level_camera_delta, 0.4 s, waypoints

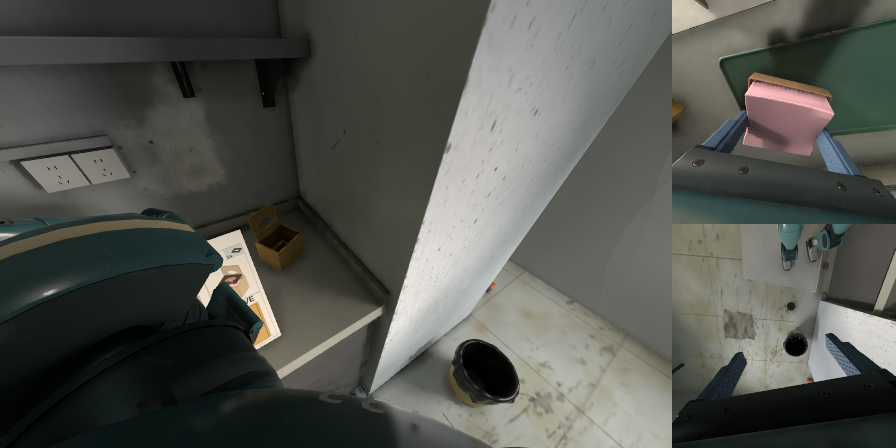R 383 226 0, 0 100 0, -75 0 66, 110. L -438 543 469, -3 98 20, -99 -1 -12, 93. Base. Head 41 39. Camera 1442, 0 63 78, 100 0 0

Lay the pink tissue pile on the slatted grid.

R500500500 L500479500500500500499 B500500500
